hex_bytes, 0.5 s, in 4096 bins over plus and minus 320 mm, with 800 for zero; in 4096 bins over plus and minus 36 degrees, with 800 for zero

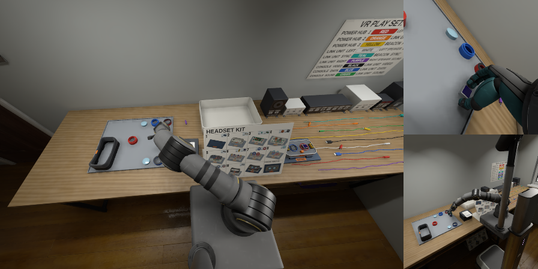R -232 735 515, -1 100 0, -21 0 98, 36, tips 12 15 104, 17 64 105, 3 63 105. Base. Head -5 55. Camera 1539, 0 82 57, 100 0 0

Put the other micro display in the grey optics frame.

800800800800800800BBD8038308007FB7CD8008007C9801800800800800800
